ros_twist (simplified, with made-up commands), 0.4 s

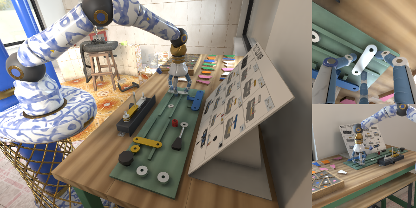R 525 353 873, 0 0 -100, 1 100 0, 55, tips 0 -29 147, 34 19 147, -34 20 147. Base. Camera 703 -356 1246, -34 79 -52, 93 36 -6

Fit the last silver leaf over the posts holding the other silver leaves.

twist: {linear: {x: 0.000, y: 0.000, z: 0.000}, angular: {x: 0.00, y: 0.00, z: 0.00}}
gripper: {position: 0.050}
thumb: {thumb_x: 0.000, thumb_y: 0.015, thumb_z: 0.000}
index: {index_x: 0.000, index_y: 0.000, index_z: 0.000}
middle: {middle_x: -0.007, middle_y: 0.005, middle_z: -0.001}
cmd_vel: {linear: {x: 0.000, y: 0.000}, angular: {z: 0.000}}
